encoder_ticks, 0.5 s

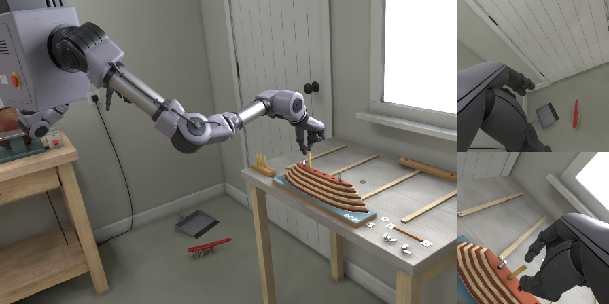R joints 19 37 75 39 -58 -5, 564 -548 167, 3 1 -100, 100 -8 3, 9, tips 15 29 124, 22 64 125, 5 43 74, -11 40 66, -27 38 59. L joints 4 31 130 26 -92 19, 459 354 294, 1 0 -100, -100 1 -1, 96, tips 15 12 123, 26 -105 124, 5 -106 125, -16 -106 122, -39 -100 104. Torso joints 657. Base. Camera -502 -1165 661, 69 63 -36, 64 -76 -13
2266,2467,2903,2486,1383,1992,9,15,29,124,22,64,125,5,43,74,-11,40,66,-27,38,59,2096,2402,3524,2343,1002,2259,96,15,12,123,26,-105,124,5,-106,125,-16,-106,122,-39,-100,104,657,0,0,2048

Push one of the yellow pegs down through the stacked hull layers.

2252,2452,2865,2480,1418,1967,9,15,29,124,22,64,125,5,43,74,-12,41,65,-27,38,59,2095,2404,3525,2344,1002,2261,96,15,12,123,26,-105,124,5,-106,125,-16,-106,122,-40,-100,104,657,0,0,2048
